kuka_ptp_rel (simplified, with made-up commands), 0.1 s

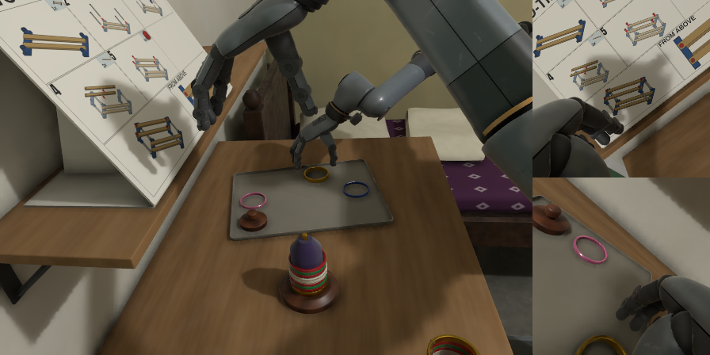R joints 24 79 -43 127 40 -57 59, 539 -251 54, 1 1 -100, 100 9 1, 76, tips 17 0 124, 28 93 125, 6 93 125, -17 93 121. L joints 73 77 -27 109 82 -101 45, 557 265 432, 0 0 -100, -100 0 0, 96, tips 17 13 122, 29 -106 123, 6 -107 125, -18 -107 121. Torso joints 590. Camera 452 714 617, 20 -83 -53, -98 -16 -11

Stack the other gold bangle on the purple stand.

R: PTP_REL {A1 0.55, A2 0.92, A3 -1.28, A4 -0.25, A5 -0.10, A6 1.26, A7 0.55}
R: GRIP(76.6)
